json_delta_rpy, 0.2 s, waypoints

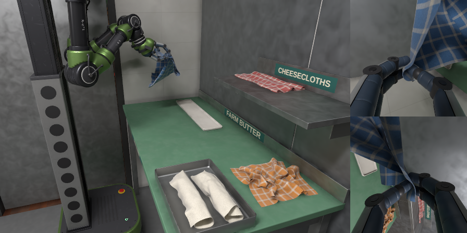R 451 -76 1210, 91 0 -41, 41 0 91, 0, tips 0 -2 144, 12 7 146, -12 6 146. L 451 155 1209, 91 0 -41, -41 0 -91, 0, tips 0 2 145, 12 -6 146, -12 -7 146. Base. Camera 103 -1269 1393, 28 88 -39, 95 -31 -1

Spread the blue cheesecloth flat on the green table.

{"right": {"position": {"x": 7.9, "y": -0.4, "z": 9.6}, "rotation": {"roll": -0.1, "pitch": -1.0, "yaw": 0.0}, "thumb": {"thumb_x": 0.0, "thumb_y": 17.3, "thumb_z": -10.3}, "index": {"index_x": 0.0, "index_y": -14.7, "index_z": -6.9}, "middle": {"middle_x": 0.0, "middle_y": -13.8, "middle_z": -6.8}}, "left": {"position": {"x": 7.6, "y": 0.3, "z": 9.7}, "rotation": {"roll": -0.1, "pitch": -1.2, "yaw": 0.0}, "thumb": {"thumb_x": 0.0, "thumb_y": -18.5, "thumb_z": -11.0}, "index": {"index_x": 0.0, "index_y": 14.8, "index_z": -7.7}, "middle": {"middle_x": 0.0, "middle_y": 14.7, "middle_z": -7.0}}, "base": {"forward": 0.0, "left": -0.1, "turn_left": 0.0}}
